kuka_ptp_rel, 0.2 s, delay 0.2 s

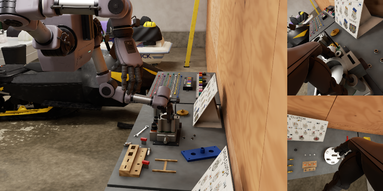R joints 1 118 97 -71 82 -137, 376 -456 1452, -40 23 -89, 71 -54 -46, 96, tips 15 -12 123, 26 105 124, 5 106 125, -16 106 122, -40 102 103. L joints 7 3 73 -35 -80 95, 441 400 947, 3 0 -100, -1 -100 0, 81, tips 15 -1 125, 25 -94 126, 5 -100 125, -12 -43 55, -28 -40 51. Torso joints 698. Base. Camera 612 -1450 1753, -16 93 -33, 99 17 -2

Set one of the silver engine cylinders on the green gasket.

L: PTP_REL {A1 0.06, A2 -0.16, A3 -0.16, A4 -0.27, A5 0.01, A6 0.21}
L: GRIP(66.1)
